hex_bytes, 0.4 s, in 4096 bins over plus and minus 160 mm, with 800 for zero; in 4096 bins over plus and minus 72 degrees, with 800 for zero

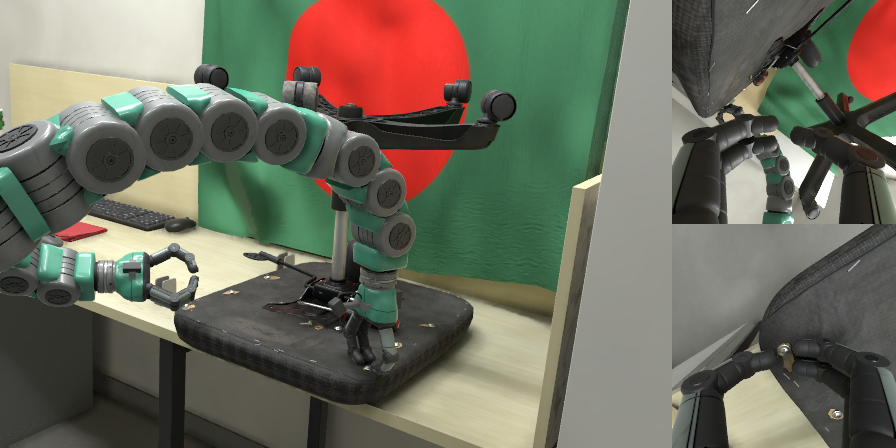R 94 525 1111, 0 100 0, -49 0 87, 15, tips 0 -16 129, 12 16 131, -12 15 131. L -223 439 1271, 98 -1 22, -16 -70 70, 11, tips 0 15 130, 12 -13 131, -12 -14 131. Camera 591, 2 25 97, 100 -7 0

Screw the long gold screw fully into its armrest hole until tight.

8208328007FD7FF24BEFA8008387FE8007CB7FD8007CE801800800800800800800E9E800800800800800800800800800
